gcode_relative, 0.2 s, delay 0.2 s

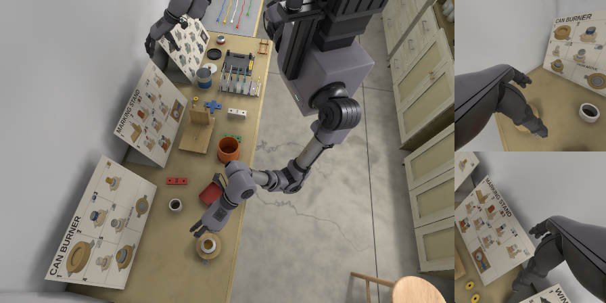R 508 -359 347, 0 0 -100, 100 0 0, 96, tips 15 -12 123, 26 105 124, 5 106 125, -16 106 122, -40 102 103. L 536 340 184, 30 -21 -93, -74 -67 -9, 96, tips 15 9 124, 26 -102 126, 5 -102 125, -11 -40 67, -27 -38 60. Base. Camera 538 579 1108, -16 -45 -88, -95 31 2

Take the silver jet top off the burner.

T2 G91 G1 X-8.0 Y19.8 Z-16.7 A-3.3 B-2.0 C7.2 S96.0
